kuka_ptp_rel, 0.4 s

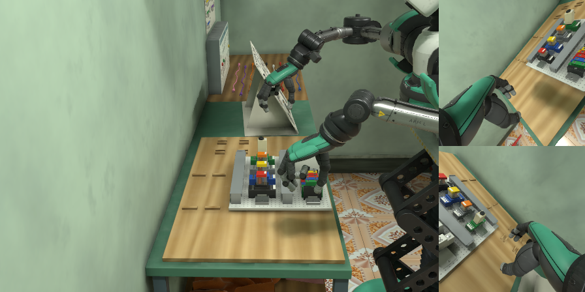R joints 94 68 -84 130 61 -68 53, 471 -166 168, 2 0 -100, 97 24 2, 60, tips 15 9 125, 24 84 125, 6 84 125, -10 41 66, -22 39 60. L joints 130 106 -116 123 87 -61 -1, 423 378 164, 1 -1 -100, -94 35 -1, 38, tips 14 -20 124, 23 -74 126, 6 -73 126, -10 -40 66, -21 -39 60. Torso joints 232. Base. Camera 501 1376 664, 9 -92 -38, -100 -8 -5

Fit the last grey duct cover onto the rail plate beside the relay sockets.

R: PTP_REL {A1 -1.79, A2 18.28, A3 1.74, A4 4.48, A5 10.30, A6 8.25, A7 -18.42}
L: PTP_REL {A1 -0.01, A2 -0.12, A3 -0.06, A4 -0.13, A5 0.04, A6 0.06, A7 -0.02}
L: GRIP(38.2)
